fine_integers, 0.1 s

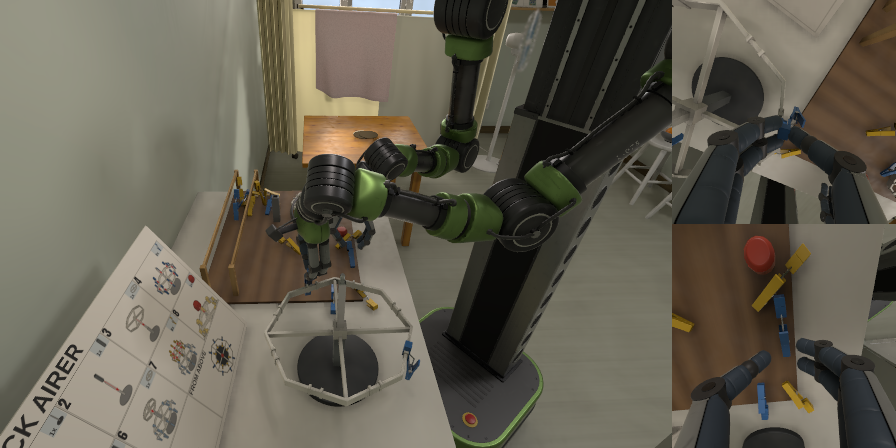R 379 -234 73, -1 3 -100, -81 59 3, 28, tips 0 -23 146, 12 22 147, -12 22 147. L 575 -141 159, 1 0 -100, -22 -97 0, 4, tips 0 12 145, 12 -10 146, -12 -7 146. Base. Camera 899 302 662, -53 -61 -58, -77 64 3
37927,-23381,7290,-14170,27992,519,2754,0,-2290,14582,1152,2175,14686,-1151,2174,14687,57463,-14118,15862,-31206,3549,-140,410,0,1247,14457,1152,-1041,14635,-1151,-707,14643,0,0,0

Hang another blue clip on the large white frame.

37894,-23115,7104,-14609,27800,67,2727,0,-2260,14575,1151,2182,14681,-1152,2182,14682,57504,-14138,15849,-31208,3549,-138,0,0,531,14171,1152,-176,14263,-1151,-497,14577,-3,-2,4
